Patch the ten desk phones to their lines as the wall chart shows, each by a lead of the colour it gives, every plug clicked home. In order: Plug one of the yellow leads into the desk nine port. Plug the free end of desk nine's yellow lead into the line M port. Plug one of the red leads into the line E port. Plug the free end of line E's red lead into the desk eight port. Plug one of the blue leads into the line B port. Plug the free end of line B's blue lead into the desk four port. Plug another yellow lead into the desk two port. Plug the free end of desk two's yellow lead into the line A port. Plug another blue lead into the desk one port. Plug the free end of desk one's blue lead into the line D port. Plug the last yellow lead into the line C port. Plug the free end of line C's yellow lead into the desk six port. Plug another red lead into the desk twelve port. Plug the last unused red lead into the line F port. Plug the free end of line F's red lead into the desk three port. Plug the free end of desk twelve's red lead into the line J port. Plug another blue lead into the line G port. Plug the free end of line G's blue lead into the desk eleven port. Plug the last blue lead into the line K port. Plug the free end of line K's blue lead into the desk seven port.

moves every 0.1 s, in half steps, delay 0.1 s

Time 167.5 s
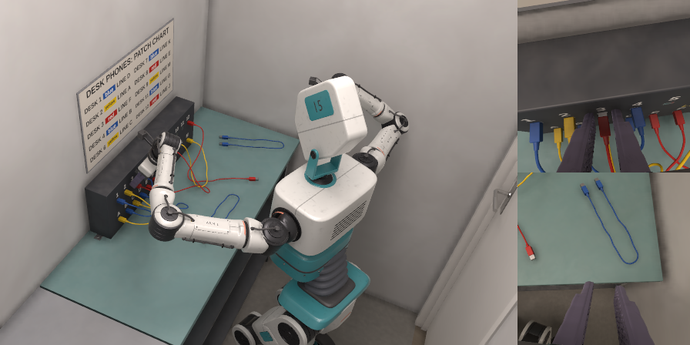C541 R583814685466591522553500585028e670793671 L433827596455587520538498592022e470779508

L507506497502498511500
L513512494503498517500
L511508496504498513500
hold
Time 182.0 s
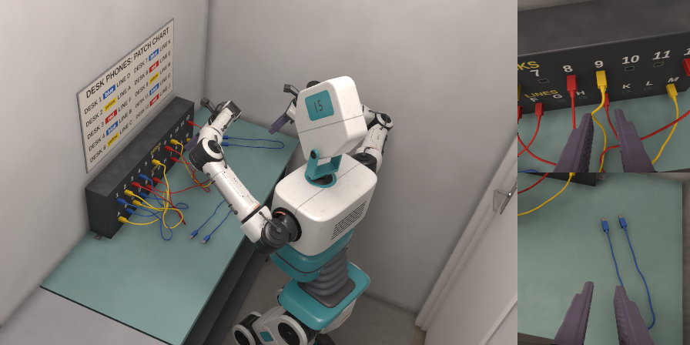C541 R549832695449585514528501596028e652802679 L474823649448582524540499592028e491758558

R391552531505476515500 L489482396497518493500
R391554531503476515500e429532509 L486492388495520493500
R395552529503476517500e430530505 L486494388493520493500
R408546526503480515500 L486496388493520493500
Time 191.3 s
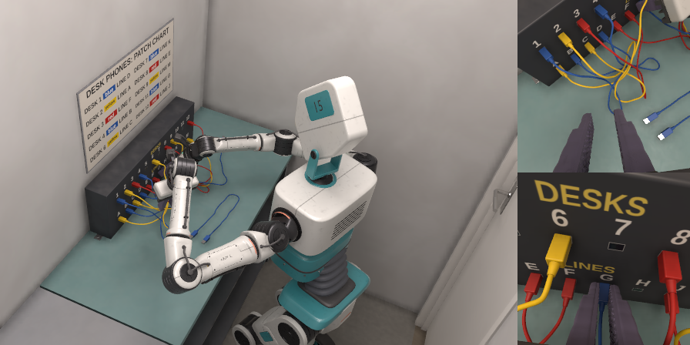C541 R450851638440575526538499593013e562806644 L464815559477591534582500557028e485786469

R500500500
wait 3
R500502500500500500510
R498502500500500500507
R498504502
hold
R500502500500500500505
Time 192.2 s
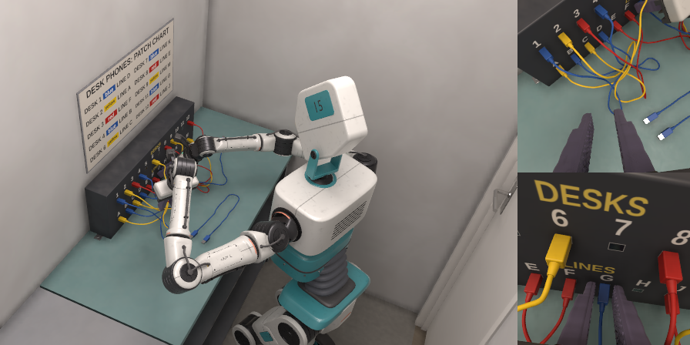C541 R450851639440575525537499593023e562806644 L464815559477591534582499557028e485786470

hold
hold
hold
hold
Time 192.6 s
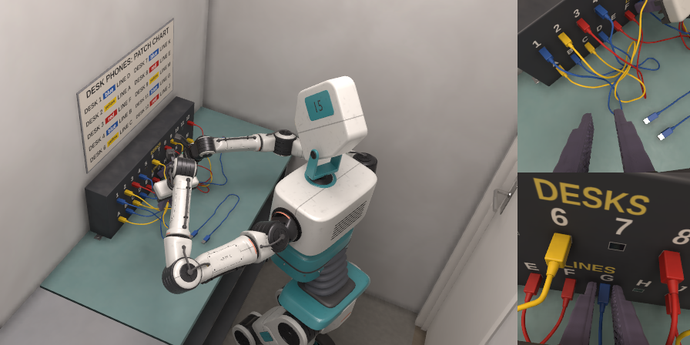C541 R450851638439575525537499593028e562806644 L464815559477591534582499557028e485786470

hold
R504494499
R515480495
R531462487
R546442482
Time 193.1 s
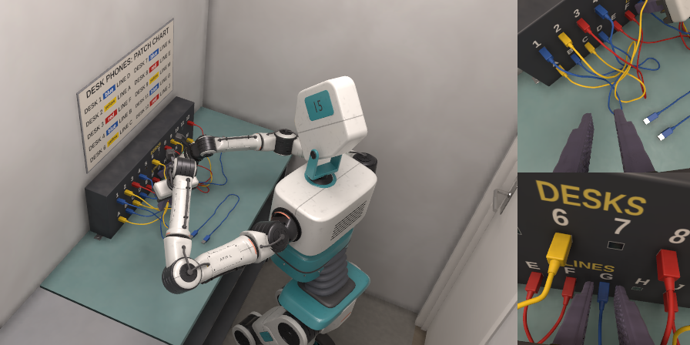C541 R452848637439575525537499593028e564805647 L464815559477591534582499557028e485786470

R555428478
R562418475
R560416485498504498500e519454528
R551426520498514498500
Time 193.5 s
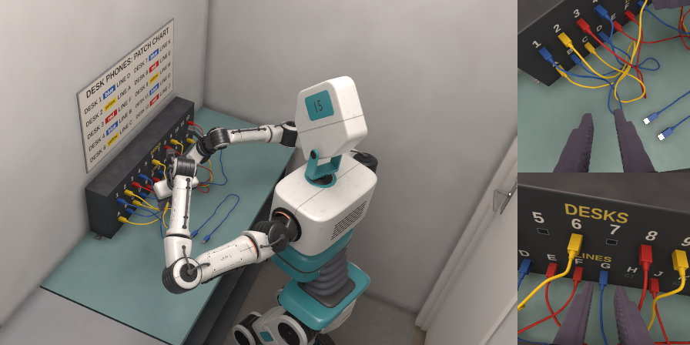C541 R465832633439575525538499593028e568798654 L464815559477591534582499557028e485786469

R542444557499526496500
R543474587497538495500
R545496606497546495500
R548506613497550495500
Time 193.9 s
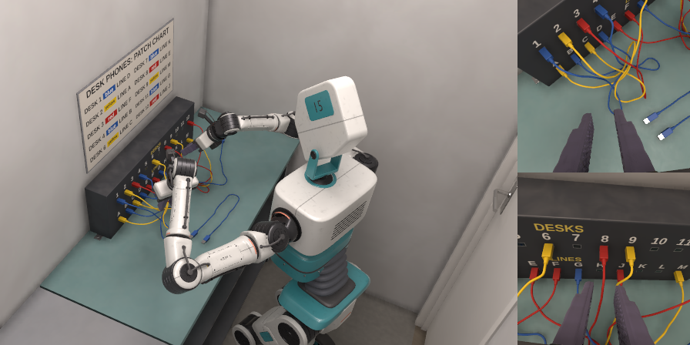C541 R475823647448577537557500582028e572793659 L464815559477591534582499557028e485786470

R550506613498550498500
R551506611498548498500e517490517
R551510611496548497500
R549516607496548497500
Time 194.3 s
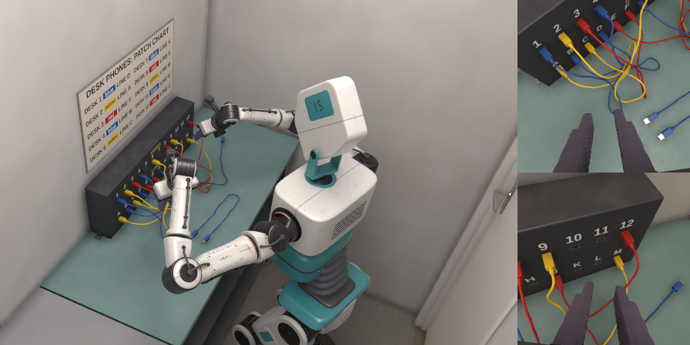C541 R486824672466579551583500555028e576792663 L464814559477591534582500557028e485786470

R547530600496546497500
R544552592498542500500
R541570585498538500500
R536578580498536500500
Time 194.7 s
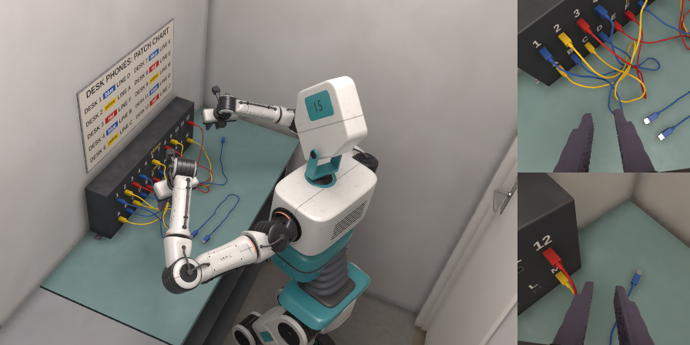C541 R496833693486581557597500524028e578797664 L464815559477591534582500557028e485786469

R535574574498534500500e504522501
R531564563500528500500
R525552551500522500500
R516538535498516500500
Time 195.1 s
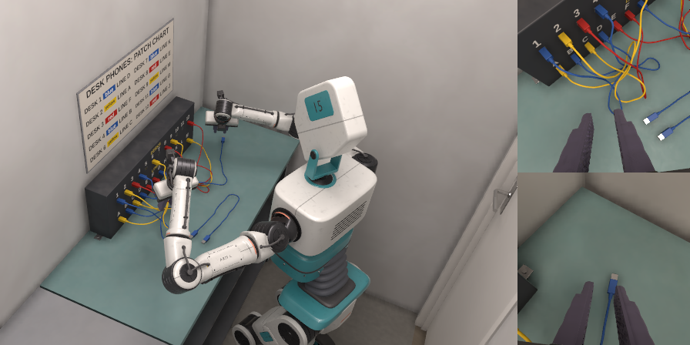C541 R504848708500582558600500500028e578802664 L464815559477591534582499557028e485786470

R510524522500510502500
R504510509
R501502504500502500500
hold
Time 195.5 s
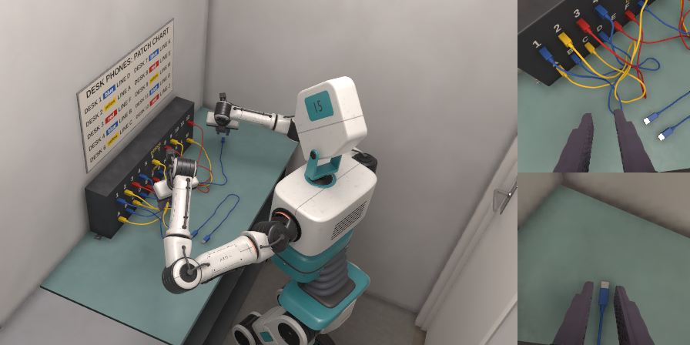C541 R506853713503582557600500494028e577803663 L464815559477591534582500557028e485786470

hold
R502518500500498500500
R504536501
R504544501500498500500
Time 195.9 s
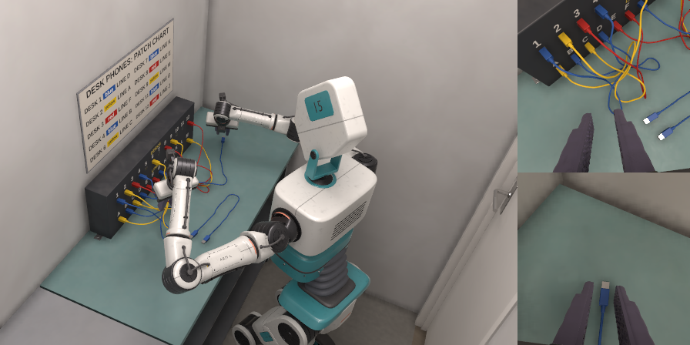C541 R506856713504582557600500494028e578805663 L464815559477591534582500557028e485786470

R502540500
R500530500
R500520500
hold
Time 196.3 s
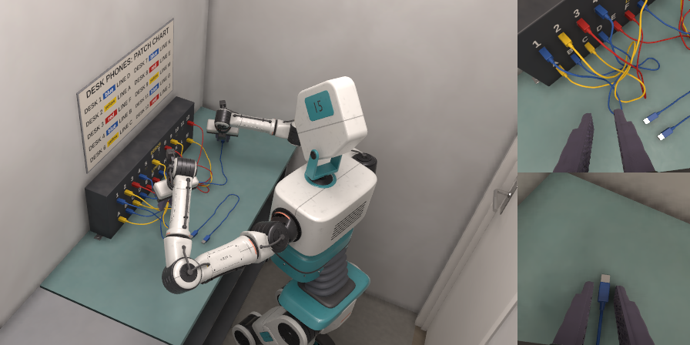C541 R506863713503582557600500494028e578808663 L464815559477591534582500557028e485786470

hold
R500502500500500500472
hold
hold
hold
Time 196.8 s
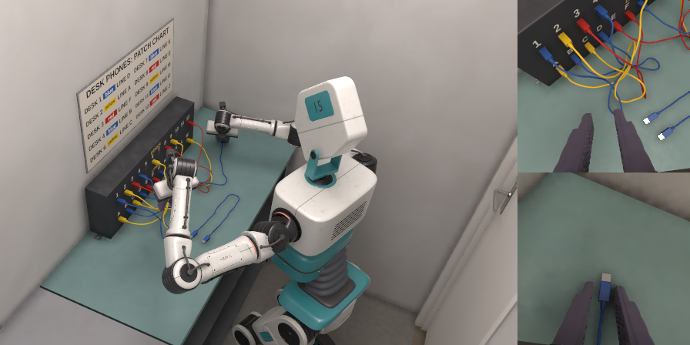C541 R506864713503582557600500495016e578809663 L464815559477591534582499557028e485786470

hold
hold
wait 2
R498478500500498500500
R496452497500496500500
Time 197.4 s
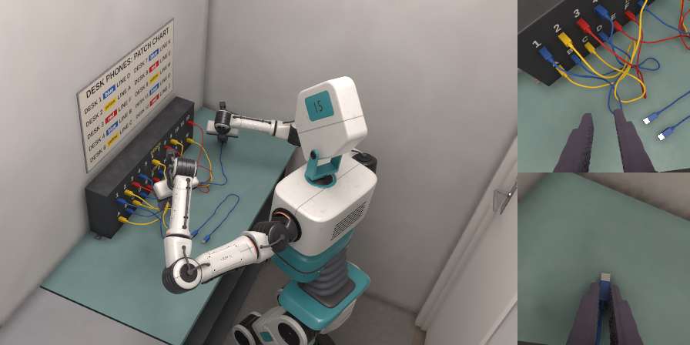C541 R506862713503582557600500495013e578808663 L464815559477591534582499557028e485786470

R487424483500484500500
R475410469500466500500e518460522
R464402453500450500500e526456525
R456400441500440500500e523460520
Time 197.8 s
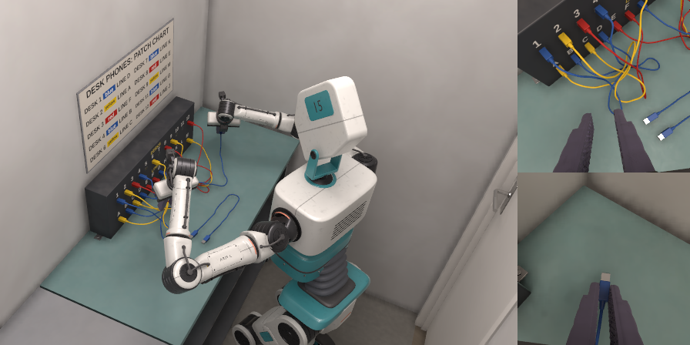C541 R501843706489582556598500519013e582800667 L464815559477591534582499557028e485786470

R451400434500436500500e516460515
R450406432500434500500e511458508
R450428430500430500500
R449456425500428500500
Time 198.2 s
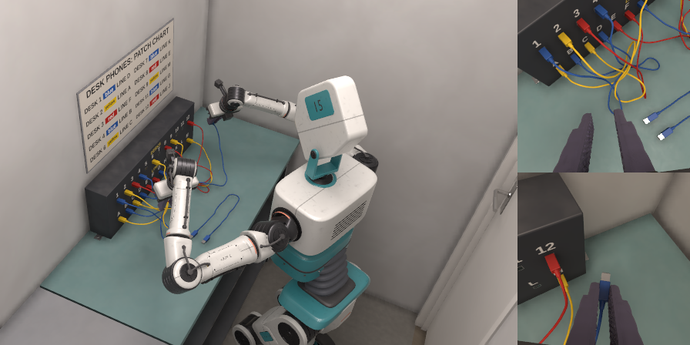C541 R490824691463582544576500565013e586793670 L464815559477591534582499557028e485786469

R449484423500428500500
R450506428500432500500
R453532459500456500500
R457548492500482500500
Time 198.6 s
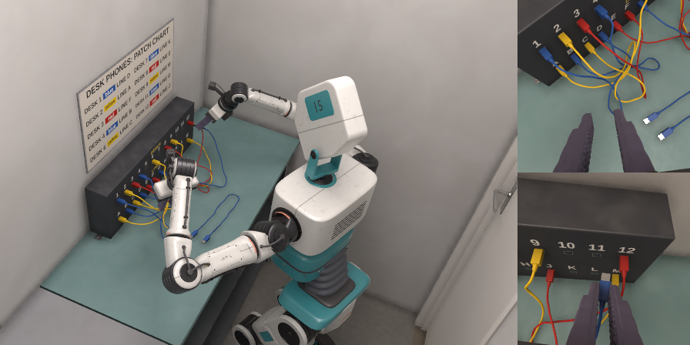C541 R479824677448582523539499592013e584795669 L464814559477591534582500557028e485786469

R460538509
R467516512
R482502509
R493498505
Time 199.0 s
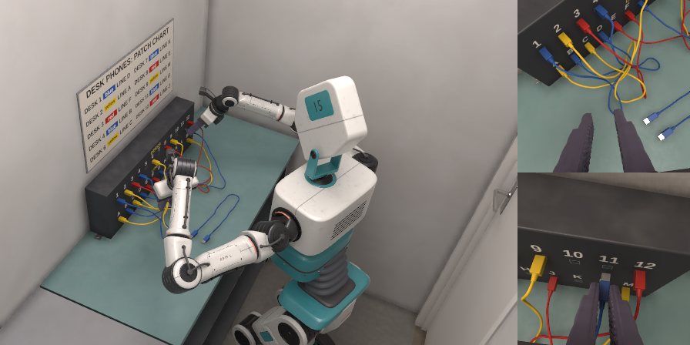C541 R472830679447582522537499593013e580797666 L464815559477591534582500557028e485786470

hold
hold
hold
R498500500
R496498501
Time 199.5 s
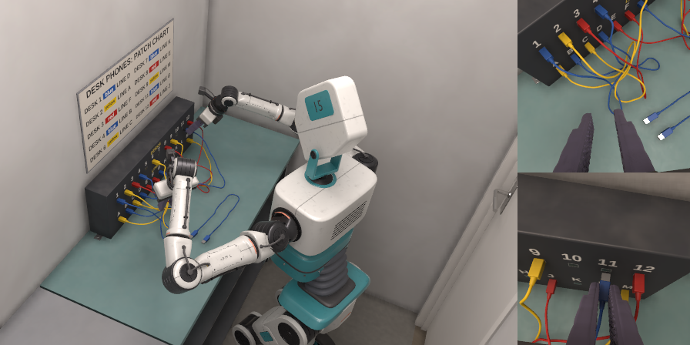C541 R472829679447582522538499593013e579796665 L464815559477591534582500557028e485786470

R491498502
R491500504
R491500504
R489502504
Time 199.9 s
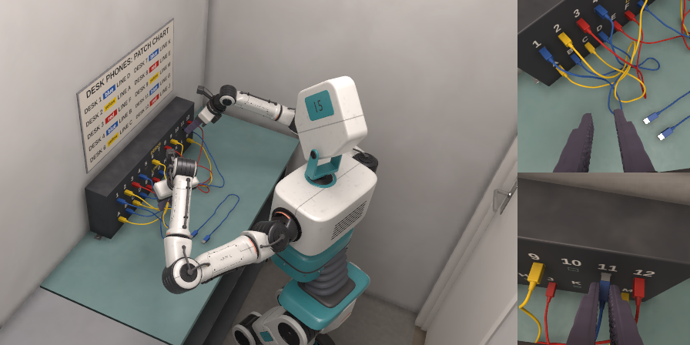C541 R470829680447582522537499593013e578796664 L464814559477591534582500557028e485786469

R487502506
R485502505
R485502505
R482502507
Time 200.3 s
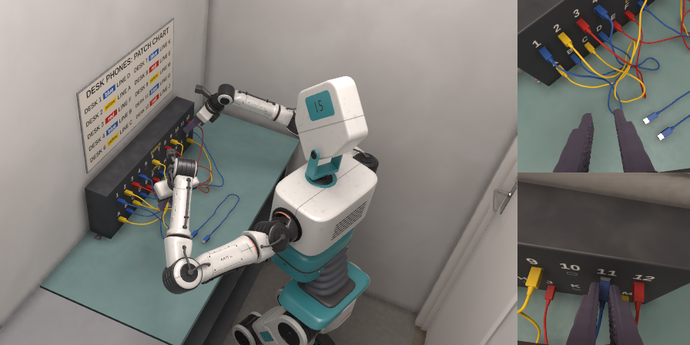C541 R469829680448583522538499593013e575795662 L464814559477591534582500557028e485786470

R480502509
R480502509
R478502508
hold
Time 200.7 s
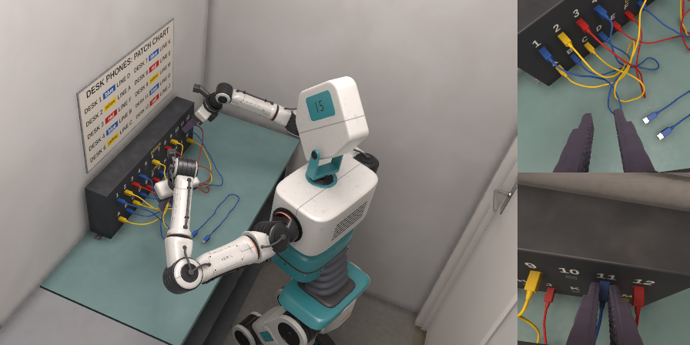C541 R468829681449583521538499593013e573794659 L464814559477591534582500557028e485786470

hold
R489502504503500507510
R498502502503500507515
R500502500
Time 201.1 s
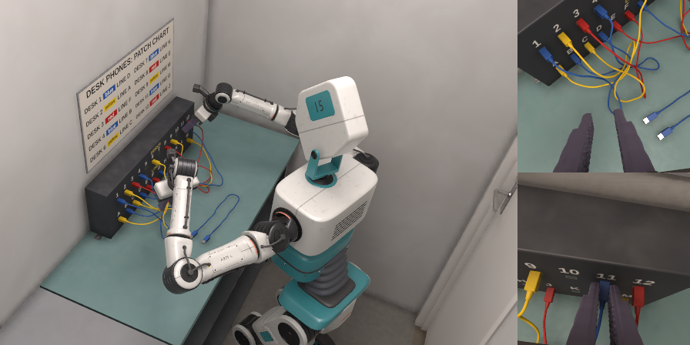C541 R468829681448583522538499593013e575794661 L464815559477591534582500557028e485786469

hold
R500500500500498502500
R502496500
R511480496
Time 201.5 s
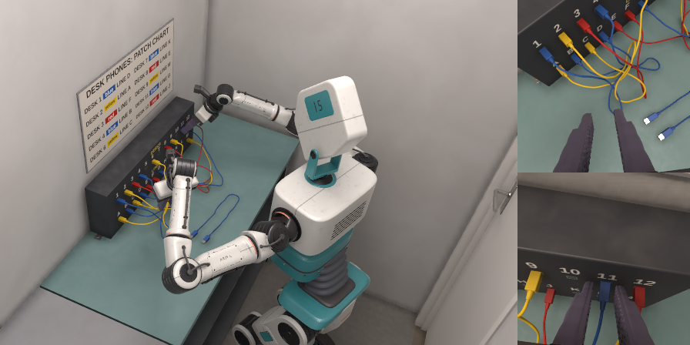C541 R468829681447582521537499593028e575795662 L464815559477591534582499557028e485786469

R521462486500498500500e519478516
R527456454500488500500e527480521
R529466422500474500500e527496521
R524486395500462500500
